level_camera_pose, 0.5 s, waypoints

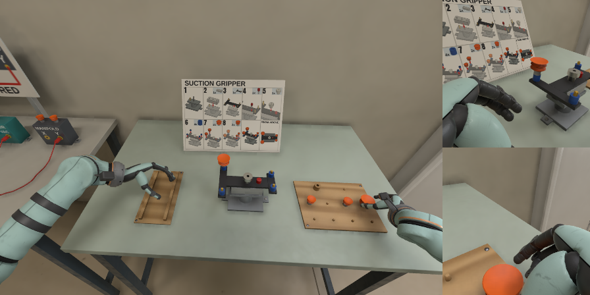R 486 581 369, -29 77 58, 89 0 45, 35, tips 13 7 104, 13 72 105, 5 37 62. L -163 475 351, 70 65 -30, -39 0 -92, 55, tips 12 -6 105, 18 -73 106, 3 -73 106. Base. Camera 626, 0 68 73, 100 0 0
R621645342471577558589500545035t500500500i500500500m500500500 L459619338570565470461500408055t500500500i500500500m500500500 B500500500

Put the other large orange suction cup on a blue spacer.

R621647343471577558589500545027t500506500i500494500m500499500
